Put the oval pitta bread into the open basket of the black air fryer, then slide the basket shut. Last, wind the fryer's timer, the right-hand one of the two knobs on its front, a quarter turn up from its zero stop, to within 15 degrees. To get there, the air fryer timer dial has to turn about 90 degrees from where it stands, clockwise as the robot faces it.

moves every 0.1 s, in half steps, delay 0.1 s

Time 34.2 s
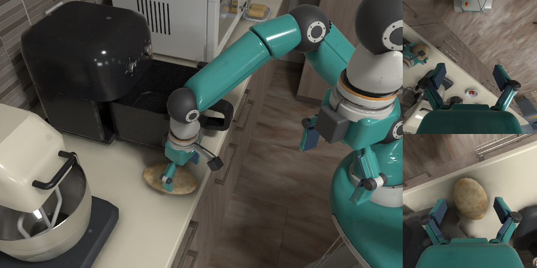C544 R490674392494600505440500420096e554587416 L548598332500600500544500410096e609576320

R495536504
R500522500
hold
hold
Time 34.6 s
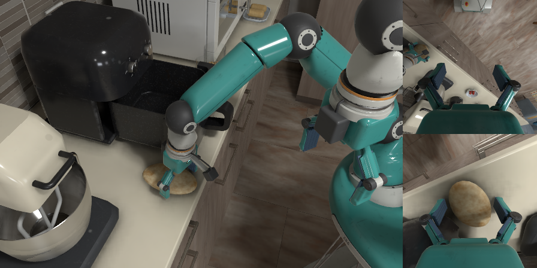C544 R489682392494600506438501422096e551590415 L548598332500600500544500410096e609576320

R501496502500500503460
R501496502500500500460
R501496502500500500460
R500498500500500500460
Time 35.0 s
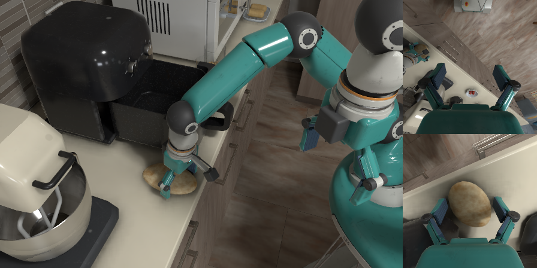C544 R489682392493600505438500422089e551590415 L548598332500600500544500410096e609576320

R500498500500500500490
R501500502500500500490
R501504502500500500490
R501504502500500500490
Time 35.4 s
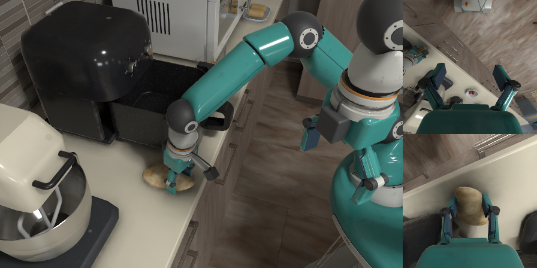C544 R489681392493600506438500422050e551590415 L548598332500600500544500410096e609576320

R501500502500500500490
R500502500500500500490
R500504500500500500490
hold
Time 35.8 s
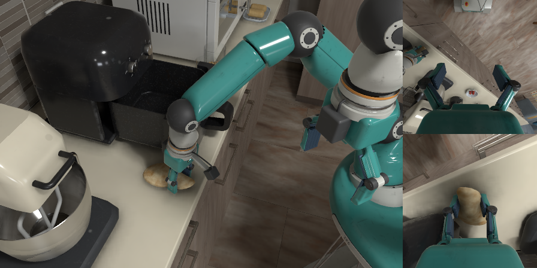C544 R489681393493600506438500422042e551589415 L549598332500600500544500410096e609576320

hold
R499504498500500500492
hold
R500506500500500500490
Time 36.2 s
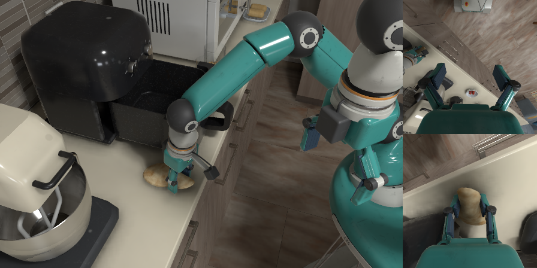C544 R489681393493600506438500422036e551589415 L548598332500600500544500410096e609576320

hold
R500506500500500500505
hold
hold
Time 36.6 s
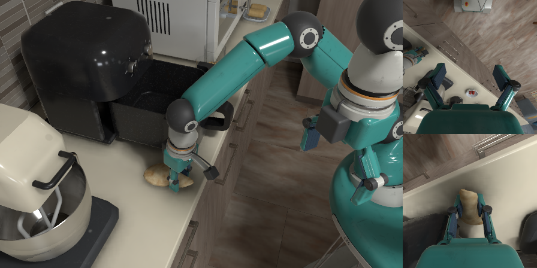C544 R489680392493600506438500422028e551589415 L548598332500600500544500410096e609576320

hold
R501506502500500500497
hold
hold
